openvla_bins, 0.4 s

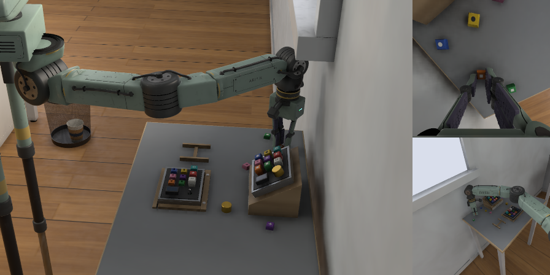R 218 13 1651, -2 85 53, -79 -33 51, 17. Base. Camera 1694, 2 -85 -52

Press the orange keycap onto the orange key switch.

97 131 106 128 114 119 19 128 128 128
